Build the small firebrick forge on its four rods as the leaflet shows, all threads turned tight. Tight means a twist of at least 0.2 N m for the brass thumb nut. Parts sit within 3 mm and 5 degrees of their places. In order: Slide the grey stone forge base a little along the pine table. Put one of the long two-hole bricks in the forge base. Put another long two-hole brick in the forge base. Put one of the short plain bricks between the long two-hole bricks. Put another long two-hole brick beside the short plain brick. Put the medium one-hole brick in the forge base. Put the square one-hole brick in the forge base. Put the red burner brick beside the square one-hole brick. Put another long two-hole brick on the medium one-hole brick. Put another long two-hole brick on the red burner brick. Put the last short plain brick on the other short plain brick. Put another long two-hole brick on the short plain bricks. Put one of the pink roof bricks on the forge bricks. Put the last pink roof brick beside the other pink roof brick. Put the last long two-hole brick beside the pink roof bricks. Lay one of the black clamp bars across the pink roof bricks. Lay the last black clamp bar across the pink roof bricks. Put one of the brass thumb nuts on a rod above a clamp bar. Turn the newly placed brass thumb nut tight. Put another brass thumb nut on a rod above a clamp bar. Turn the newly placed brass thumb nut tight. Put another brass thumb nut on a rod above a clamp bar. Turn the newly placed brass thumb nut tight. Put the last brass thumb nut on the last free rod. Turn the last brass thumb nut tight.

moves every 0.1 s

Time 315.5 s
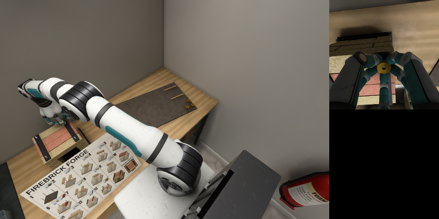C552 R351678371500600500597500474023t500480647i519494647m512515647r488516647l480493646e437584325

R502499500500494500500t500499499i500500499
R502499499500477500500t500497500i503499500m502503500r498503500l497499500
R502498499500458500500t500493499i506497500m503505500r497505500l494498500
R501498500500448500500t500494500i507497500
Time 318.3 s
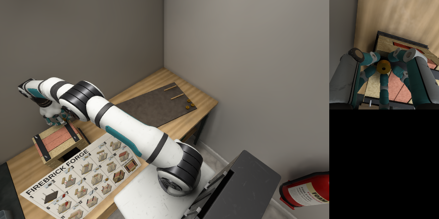C552 R351678371500600500521500402036t500474647i525492646m515521646r485521646l475492647e437584325

R502499500500446500500
R502498500500447500500
R502498500500460500500
R501498499500481500500
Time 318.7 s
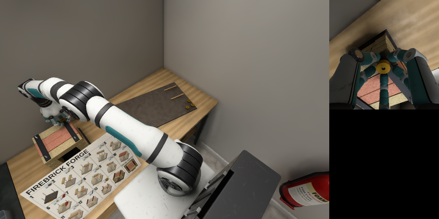C552 R351678371500600500574500433036t500474647i525492646m515521646r485521646l475492647e437584325

hold
R501499500
Rt500501500i501500501l501500500
Rt500504500i497501501m498498501r502498501l504501500
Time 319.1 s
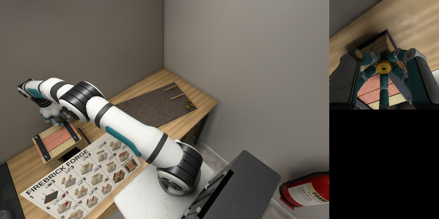C552 R351678371500600500577500436035t500474647i525491647m515521646r485521646l476492647e437584325

Rt500505500i494502501m498497501r504495501l505502500
Rt500505500i495502500m497496500r503496500l505502500
R502498500500501500500t500505500i494502500m497495500r503495500l505502500
Rt500502500i497501499m499498499r501498499l502501499
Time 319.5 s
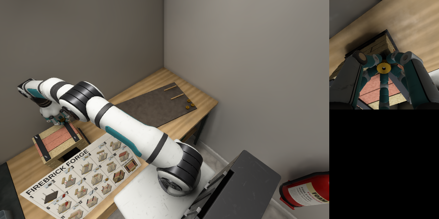C552 R351677371500600500576500435025t500480647i519494647m512516647r488517647l481494647e437584325

R502499500500502501500t500504498i493503497m496494497r504494497l506502497
R502499500500516501500t500508495i489504493m493491493r507490493l511503493
R502499500500536500500t500510494i486505492m492489493r509487492l514504492
R502498500500549500500t500507496i490504494m494493495r507490494l510503494
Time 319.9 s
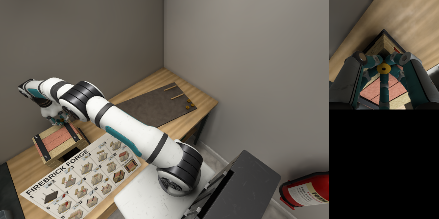C552 R351678371500600500549500413021t500481646i517494646m510514645r489516646l482495646e437584325

R502498500500553500500m494492496r507490494l511503495
R502498500500554500500t500509495i488505493m493490494r508487492l513503493
R502498500500554500500t500510495i486505492m492489493r509486491l515504492
R502498500500554500500
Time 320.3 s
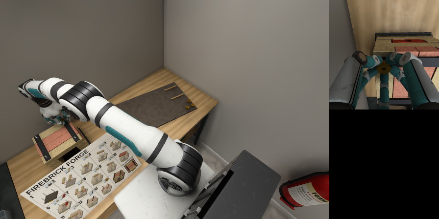C552 R351678371500600500473500404021t500481646i517494646m510514645r489516646l482495646e437584326

R502498500500554500500
R502498500501554500500
R502498500501554500500
R502498500500554500500
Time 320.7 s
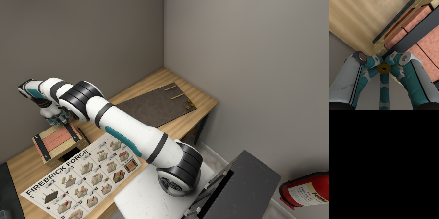C552 R351678371500600501417500443021t500481646i517494646m510514646r490516646l482495646e437584325

R502498500500554500500
R502498500500554500500
R502498500500554500500i487506492r508485491l514503492
R503498500500554500500
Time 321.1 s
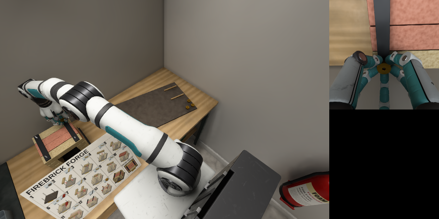C552 R351678371500600500404500529021t500482646i517494646m511514646r490516646l483495646e437584325

R503498500500553500500
R503498500500553500500
R503498500500554500500
R502498500500554500500
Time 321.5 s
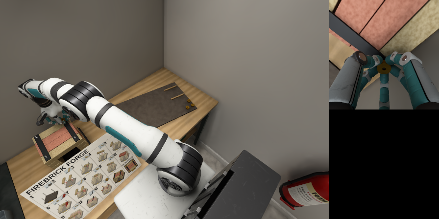C552 R351678371500600500453500588021t500481646i517494646m511514646r490515646l483495646e437584325

R502498500501554500500
R503498499501554500500
R503498499500554501500
R502498500500554501500
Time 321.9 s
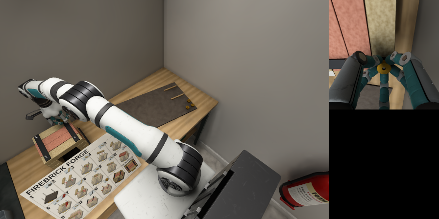C552 R351678371500600500530500595021t500481646i517494646m511514646r490515646l483495646e438584325

R502498500500554500500
R502498499500554500500
R502498499500554500500
R502498499500554500500
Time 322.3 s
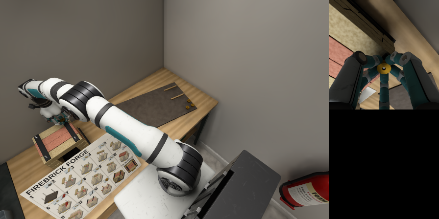C552 R351678371500600500584500554021t500481646i517494646m511514645r490515646l483495646e437584325

R502498500500554500500i487507492m491489492l514502492
R502498500500554500500
R502498500500547500500r507485491
R502498499500527500500
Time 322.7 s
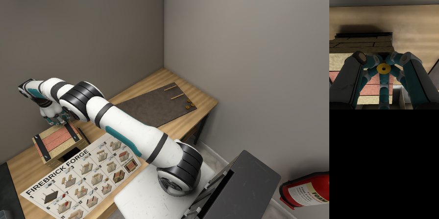C552 R351678371500600500597500476020t500481646i517494646m510514645r489515646l483494646e437585326

hold
Rt500509495i489505494m493491494r507487492l512503494
R502497499501500501500
hold
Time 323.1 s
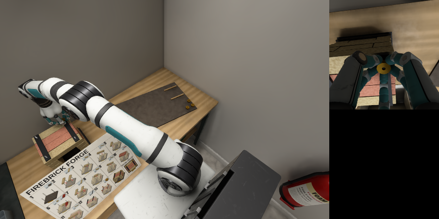C552 R351678371500600501596500473021t500481646i517494646m510514645r489515646l483494646e437584325

R502498500500500500500t500507496i492504496m495493496r505489494l509502495
Rt500508496i491505495m495492495r506488493l511503495
Ri492504496m495493496r506490494l509502495
Rt500505497i495503497m497496497r504493496l506502497
Rt500501499i499501499m499499499r501498499l502500499
Rt500499500i501500500m500501500r499500500l499500500
Rr499500500
R501498499500499500500t500499500i501500500m500501500r499501500l499500500
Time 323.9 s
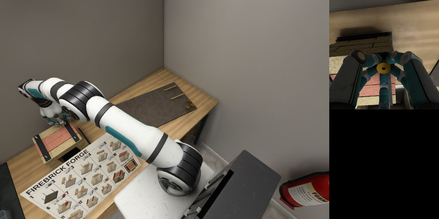C552 R351678371500600500596500473024t500479646i519493646m511515646r488516646l481493646e437584325

R501498499500498500500m501501500
R502499500500491500500t500496500i503499500m502503500r498503500l497499500
R502499500500473500500i503499500m502503500
R502499500500455500500i504499500m502503500r498503500l497499500
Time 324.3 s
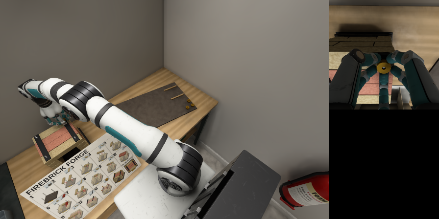C552 R351678371500600500600500492030t500476646i521493646m512518646r486518646l479493646e437584325

R501498500500448500500m502502500r499502500l497499500
R502498500500447500500m502502500r499502500
R502499500499446500500m502502501
R502499500499446500500t500499500i501500500
